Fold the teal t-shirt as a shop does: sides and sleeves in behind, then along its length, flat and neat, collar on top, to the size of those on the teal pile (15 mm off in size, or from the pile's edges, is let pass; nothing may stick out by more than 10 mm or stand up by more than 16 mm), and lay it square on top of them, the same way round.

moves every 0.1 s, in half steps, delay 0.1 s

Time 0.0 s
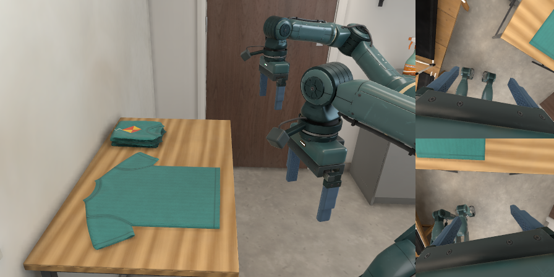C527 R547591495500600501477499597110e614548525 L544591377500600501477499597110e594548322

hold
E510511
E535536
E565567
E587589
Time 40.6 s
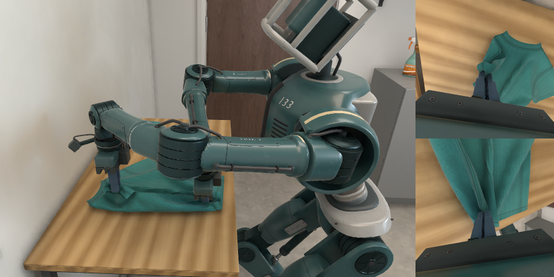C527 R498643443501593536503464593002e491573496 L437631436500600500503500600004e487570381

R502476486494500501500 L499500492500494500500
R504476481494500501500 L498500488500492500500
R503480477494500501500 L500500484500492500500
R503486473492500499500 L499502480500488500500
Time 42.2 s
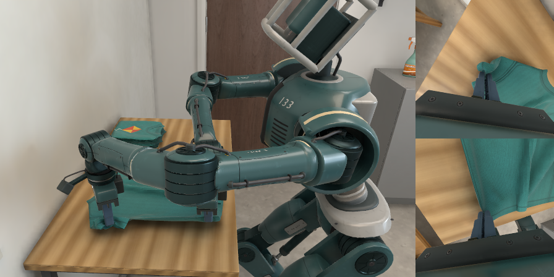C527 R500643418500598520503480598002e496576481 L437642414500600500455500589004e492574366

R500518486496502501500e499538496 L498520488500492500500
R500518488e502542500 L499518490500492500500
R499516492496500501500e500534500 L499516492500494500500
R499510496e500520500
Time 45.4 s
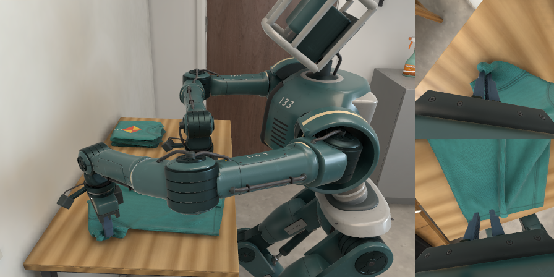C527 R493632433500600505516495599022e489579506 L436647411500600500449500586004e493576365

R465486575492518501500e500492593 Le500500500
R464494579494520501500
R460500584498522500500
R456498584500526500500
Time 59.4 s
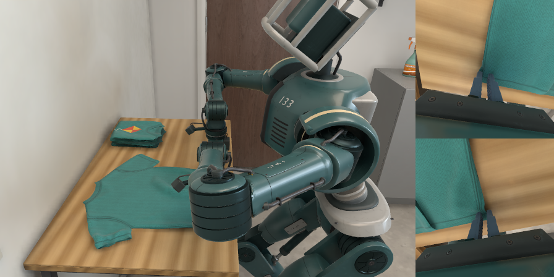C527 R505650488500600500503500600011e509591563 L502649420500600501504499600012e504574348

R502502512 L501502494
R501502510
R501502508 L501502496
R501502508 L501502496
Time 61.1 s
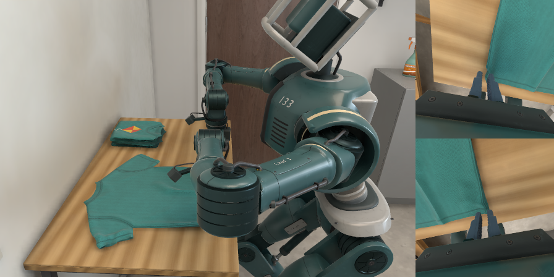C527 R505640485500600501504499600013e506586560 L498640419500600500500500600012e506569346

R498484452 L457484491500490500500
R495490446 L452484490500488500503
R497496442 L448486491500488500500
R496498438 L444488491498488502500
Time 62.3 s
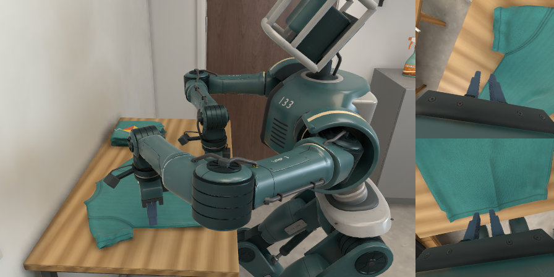C527 R503638444500600501504499600021e489585518 L462635410500600500470500595020e503569349

R497502432 L441504483500484500500
R496502438500500498503 L446504485500484500500
R497502444 L450502488498486502500
R497502446 L454504490498486502500
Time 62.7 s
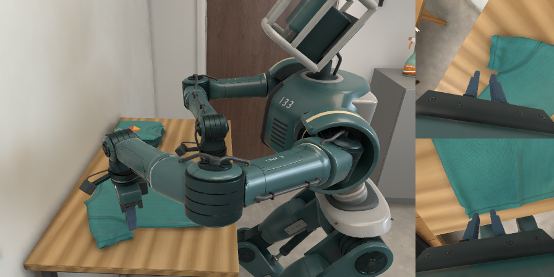C527 R503638431501600502504498600024e490586505 L450636407500600500459500591023e500570353

R496512452 L463514491500486500500
R495522460 L469522492500488500500
R496528466 L473528493500490502500
R496524472 L479526495500492502500
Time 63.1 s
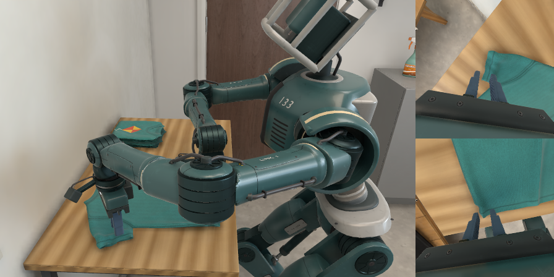C527 R502642422501600502504498600024e491588496 L443640405500600500451500587023e498573356

R498516484 L487518496500494500500
R499506494
L500500502
R500500500
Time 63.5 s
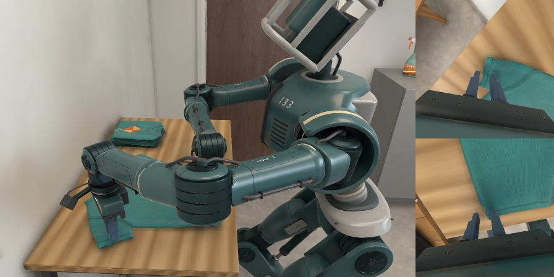C527 R502644420500600501504499600024e492589494 L442642405500600500449500586023e497574357

hold
R497502504498500500500 L501504504
R495506507 L499508508
R493510507498500500500 L499512510
R495512505 L499514508
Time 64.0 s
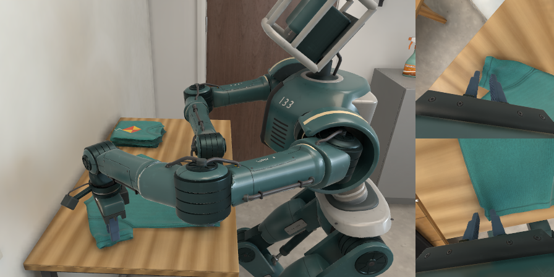C527 R501645421500600500504500600024e491589496 L442643406500600500449500586023e496575358

R497512504 L501516506
R496514502 L501516504e499498504
R498514500e500500500 L500516502
R498512500 L500512500
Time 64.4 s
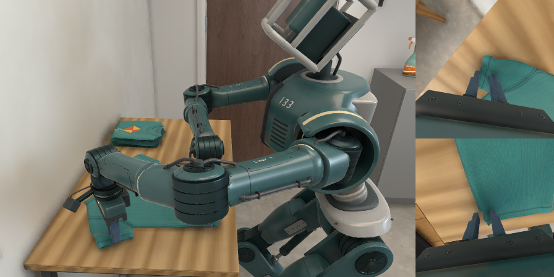C527 R500648422500600500503500600024e491591497 L442647407500600500449500586023e496575359

R500506500498500502500 L500508500
hold
R500500500500500500500
hold
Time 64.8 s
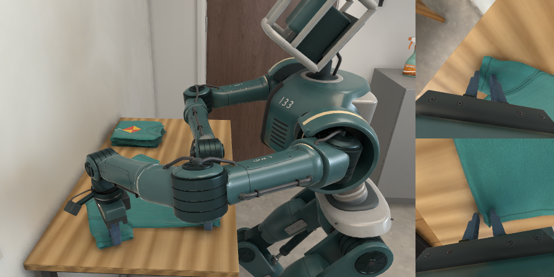C527 R500649422499600499503501600024e491590497 L442648407500600500449500586023e496575359

R500500500500500500497
hold
R500502500 L500502500
R500504500 L500506500
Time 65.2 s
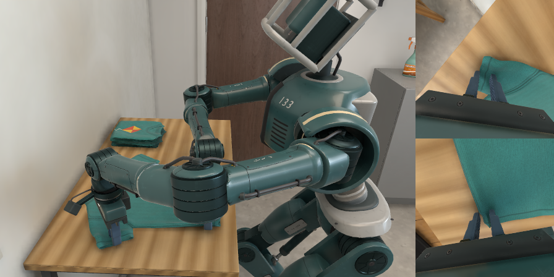C527 R500649422500600499503501600021e491591497 L442648407500600500449500586023e496575359

R500506500 L500508500
R500506500 L500506500
R500506500 L500508500
R500506500500500500503
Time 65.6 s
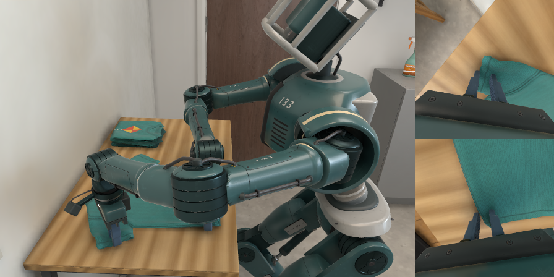C527 R500650422499600499503501600021e491591497 L442649407500600500449500586023e496576359

hold
hold
hold
R500506502500500498496 L500506500500500500496
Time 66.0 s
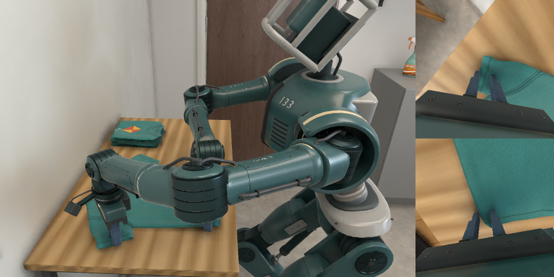C527 R500650421499600499503501600024e491591497 L442649407500600500449500586023e496576359

hold
R501504504500500500494 L498508502500500500493
L498508502
R499506504500500500497 L499506504500500500497
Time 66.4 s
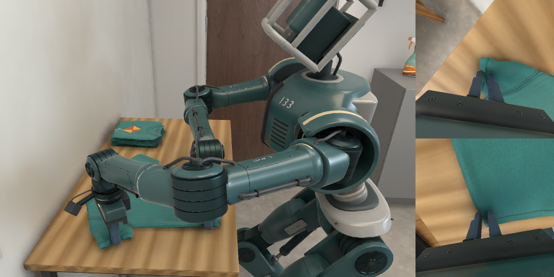C527 R500650422499600500503500600015e491591497 L441649408499600500449500586015e495576359

R499506506 L499506504
R499506506500500498494 L499508504500500500494
R499504508500500500494 L497508506500500500494
R501506508500500500500 L497508506
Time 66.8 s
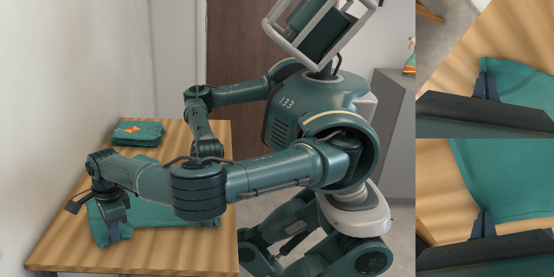C527 R500650423500600499503501600003e491591499 L441649409499600500449500586004e495576360

L497506504
hold
L500508502
hold
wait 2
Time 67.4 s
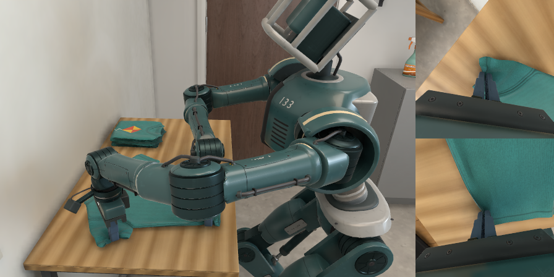C527 R500650424499600499503501600003e491591499 L440648409499600499449500586004e495576361

hold
R499500504 L500496502502506498500
R501494504502500498500 L500482502501512496500
R501488504500500498500 L499472504502516498500
R500486502496500499500 L499466510500518500500
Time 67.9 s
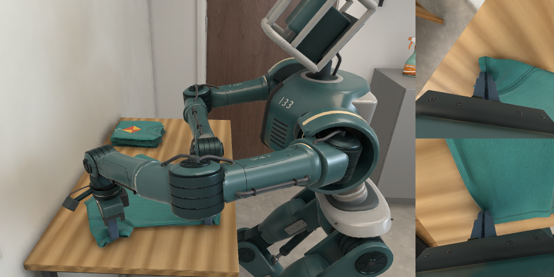C527 R500649424500600500503500600003e491591500 L440645410501600500455500589004e495575361

R499486504494500501500 L500466514500518498500
R499486508492500501500 L501466520498520498500
R501486510492500501500 L499464526498522498500
R502486512490500499500 L500462534498524500500
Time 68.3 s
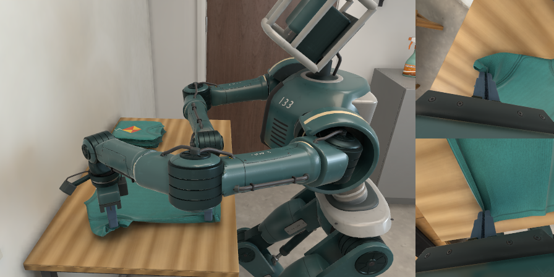C527 R500646426500600494503506600003e490590504 L440638414501600499469501595004e494572364

R500486514488500500500 L501466540496524499500
R500488518488500500500 L500468546496526499500
R501490520486500502500 L501472554494526499500
R501490522484500500500 L501478558494526501500
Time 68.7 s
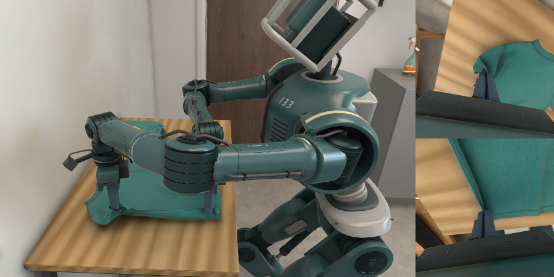C527 R500643429500599485503515599003e490591512 L440631423502600496487504599004e491569372

R501492524484500500500 L503484566494528501500
R501494526484500500500 L503488568492528499500
R501498524482500500500 L501496568490528499495
R499500524480500501500 L501502568490526501500
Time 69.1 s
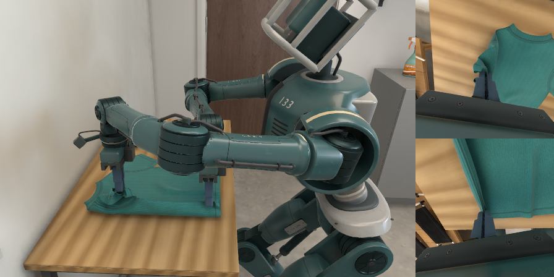C527 R500642434500596473503527596003e491593524 L441628437500599490507510599003e487568385

R499502524480500501500 L502510566490526503500
R501502524480500501500 L502516560490528503500
R501506520480502501500 L501522554490528503500
R500508518478502501500 L503524552488526504500
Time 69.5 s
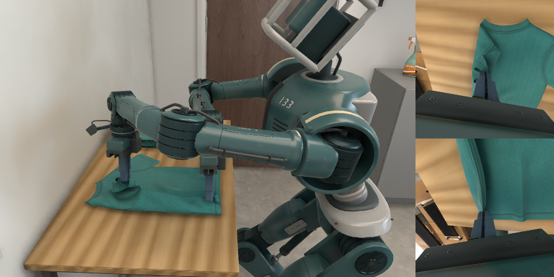C527 R500642439499591459503541591003e495598537 L441631450496598483526518595002e486569399

R500508516478500501500e527520555 L502528544489524506500
R500510514480500503500 L501532538489524506500
R499510510482500502500 L500532528489522506500
R501510508482500500500 L501532524489522506500
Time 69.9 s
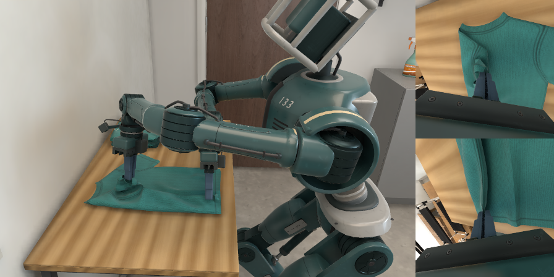C527 R501644442498584446503554584003e500603547 L441638458489596475540527587002e486572409

R501510508482500500500 L500530518491520505500
R499508506482500500500 L500528512491518505500
R500508502484500500500 L499526506493518505500
R500508500488500502500 L501524504493514505500
